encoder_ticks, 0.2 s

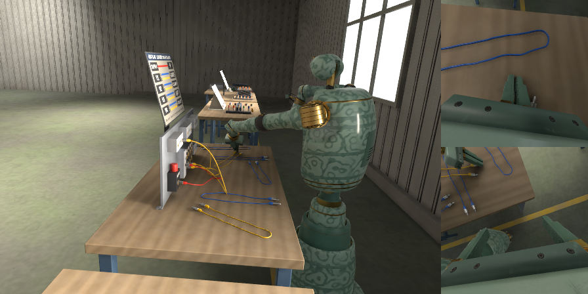R joints 8 99 5 138 112 -78 50, 387 -324 1068, 38 15 -91, 38 -93 1, 110. L joints 79 -17 -79 11 118 -63 -42, 633 -101 877, 16 -56 -81, -96 -28 0, 5. Torso joints 332. Base. Camera -351 1580 1429, 53 -81 -27, -83 -56 4
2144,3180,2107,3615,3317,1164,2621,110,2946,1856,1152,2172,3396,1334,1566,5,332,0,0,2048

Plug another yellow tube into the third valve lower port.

2143,3178,2105,3615,3315,1164,2621,110,2939,1875,1156,2211,3373,1339,1588,27,333,0,0,2048
